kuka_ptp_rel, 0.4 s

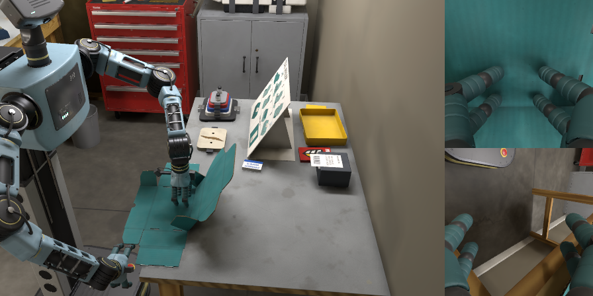R joints 52 64 -105 85 142 -44 -121, 337 -243 748, -9 70 -70, -9 70 71, 100, tips 19 -58 131, 19 59 131, -19 58 131, -19 -59 131. L joints 68 16 -97 79 71 -74 -16, 455 23 816, 0 0 -100, -10 99 0, 36, tips 19 28 130, 19 -23 130, -19 -28 130, -19 25 130. Torso joints 748. Base. Camera 824 -1050 1826, -17 80 -58, 98 20 -1

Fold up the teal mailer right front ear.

R: PTP_REL {A1 12.13, A2 6.58, A3 -4.96, A4 18.07, A5 -22.03, A6 3.94, A7 26.95}
R: GRIP(99.8)
L: PTP_REL {A1 0.01, A2 0.05, A3 0.01, A4 0.03, A5 0.01, A6 0.01, A7 -0.02}
L: GRIP(51.6)
L: SET_thumb({thumb_x 0.0, thumb_y 2.3, thumb_z 0.1})
L: SET_index({index_x 0.0, index_y -2.4, index_z -0.1})
L: SET_middle({middle_x 0.0, middle_y -2.5, middle_z 0.2})
L: SET_ring({ring_x 0.0, ring_y 3.5, ring_z 0.2})
